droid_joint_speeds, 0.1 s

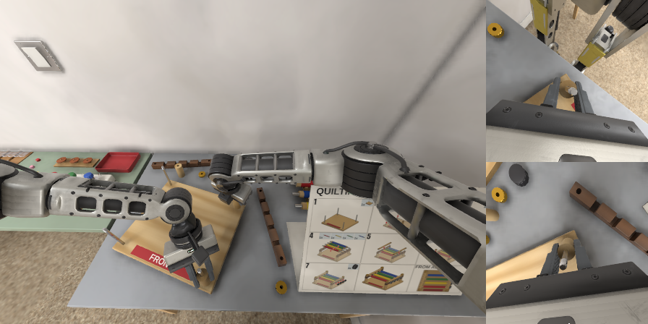R joints 70 4 -99 81 -123 83 114, 441 20 63, 22 -13 -97, -52 -85 -1, 27. L joints 69 41 -109 118 91 -64 -84, 217 97 62, -46 -21 -87, -41 91 0, 26. Torso joints 466. Base. Head 0 45. Camera 121 0 562, 71 0 -71, 0 -100 0

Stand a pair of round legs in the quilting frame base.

[0.00, 0.00, -0.01, 0.01, -0.01, 0.00, 0.01, 0.66, -0.01, 0.00, 0.00, 0.00, 0.00, 0.00, 0.00, 0.58, 0.002, 0.000, 0.000, 0.00, 0.00, 0.00]
